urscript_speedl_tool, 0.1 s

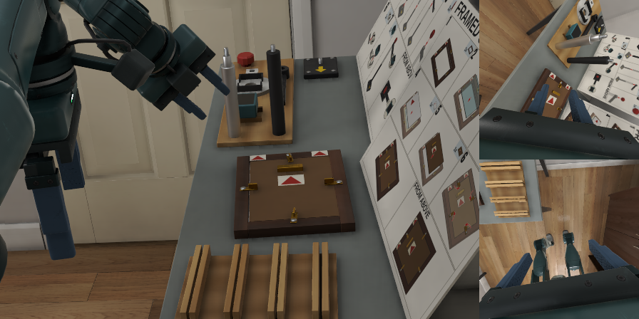R -190 362 612, 0 100 0, 11 0 -99, 110. L -87 468 1078, 45 76 47, 75 -60 26, 40. Base. Camera 1415, -4 47 88, 100 9 0

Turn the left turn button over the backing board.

speedl(in_tool([0.000, 0.000, 0.000, 0.00, 0.00, 0.00]), a=5) # right
rq_move(0) # right
speedl(in_tool([0.007, -0.005, -0.009, 0.00, 0.00, 0.00]), a=5) # left
rq_move(162) # left
set_base([0.000, 0.000, 0.00])
